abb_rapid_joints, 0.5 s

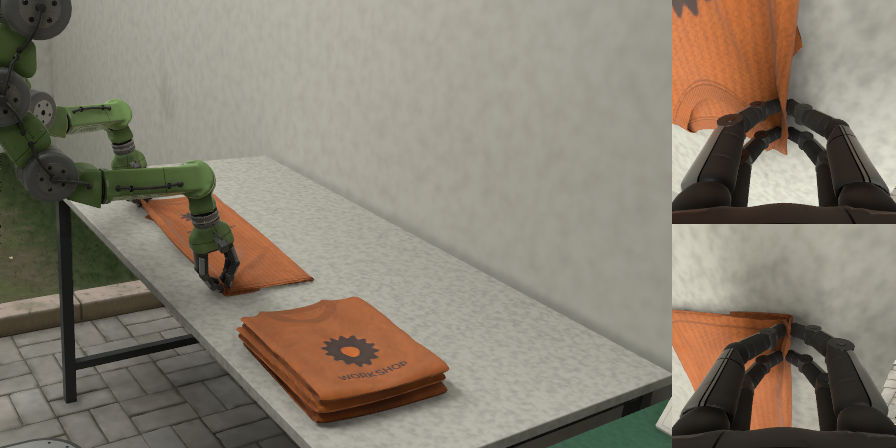R joints -3 -24 40 72 154 86 -22, 465 -181 26, 26 0 -96, -96 0 -26, 0, tips 18 -4 147, 18 13 147, -18 8 148, -18 -8 147. L joints 33 -12 45 52 34 -86 -10, 471 409 27, 26 0 -96, -96 0 -26, 0, tips 19 7 147, 18 -9 147, -18 -8 147, -18 9 147. Torso joints 834. Base. Camera -218 -1695 775, 51 79 -34, 85 -51 8
T_ROB_R: MoveAbsJ [-2.9,-23.9,40.4,71.5,154.0,86.4,-22.3], vmax, fine, tool0;
T_ROB_R: g_MoveTo 0.2;
T_ROB_R: Set_thumb [17.9,-3.6,147.4];
T_ROB_R: Set_index [18.4,12.6,147.2];
T_ROB_R: Set_middle [-18.4,7.9,147.8];
T_ROB_R: Set_ring [-18.4,-8.0,147.5];
T_ROB_L: MoveAbsJ [33.2,-12.4,45.4,51.8,33.8,-85.6,-10.4], vmax, fine, tool0;
T_ROB_L: g_MoveTo 0.4;
T_ROB_L: Set_thumb [18.7,7.0,146.9];
T_ROB_L: Set_index [18.4,-9.4,147.0];
T_ROB_L: Set_middle [-18.4,-8.4,147.0];
T_ROB_L: Set_ring [-18.4,8.7,146.7];
Set_torso [833.9];
Set_base [0.0,0.0,0.0];

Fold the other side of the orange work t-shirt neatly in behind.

T_ROB_R: MoveAbsJ [-3.0,-25.7,40.7,73.0,154.0,86.3,-22.1], vmax, fine, tool0;
T_ROB_R: g_MoveTo 0.0;
T_ROB_R: Set_thumb [18.2,24.3,129.7];
T_ROB_R: Set_index [18.4,-26.1,123.5];
T_ROB_R: Set_middle [-18.4,-32.0,120.3];
T_ROB_R: Set_ring [-18.4,29.8,122.0];
T_ROB_L: MoveAbsJ [34.2,-14.5,46.2,53.3,34.1,-86.1,-11.1], vmax, fine, tool0;
T_ROB_L: g_MoveTo 0.0;
T_ROB_L: Set_thumb [18.4,-19.9,131.2];
T_ROB_L: Set_index [18.4,28.6,121.9];
T_ROB_L: Set_middle [-18.4,28.5,122.4];
T_ROB_L: Set_ring [-18.4,-28.0,122.2];
Set_base [-0.1,-0.1,0.0];
